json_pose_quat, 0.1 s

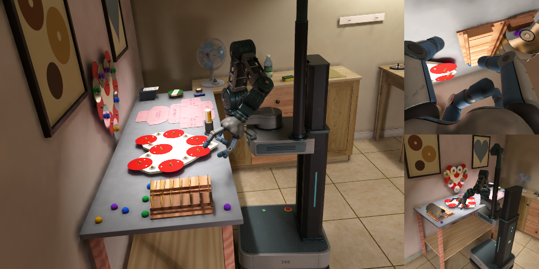R 319 370 133, 64 27 -72, 49 58 65, 130, tips 0 -75 158, 29 0 157, 0 75 157, 24 0 99. Base. Camera 240 1659 793, 9 -91 -41, -99 -6 -9
{"arm": {"position": [0.319, 0.370, 0.133], "rotation": [0.257, 0.370, 0.851, 0.268], "gripper": 0.130, "thumb": [0.000, -0.075, 0.158], "index": [0.029, 0.000, 0.157], "middle": [0.000, 0.075, 0.157], "ring": [0.024, 0.000, 0.099]}, "base": [0.000, 0.000, 0.000]}

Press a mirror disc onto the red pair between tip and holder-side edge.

{"arm": {"position": [0.313, 0.434, 0.123], "rotation": [0.312, 0.271, 0.866, 0.281], "thumb": [0.000, -0.074, 0.158], "index": [0.028, 0.000, 0.158], "ring": [0.023, 0.000, 0.099]}}
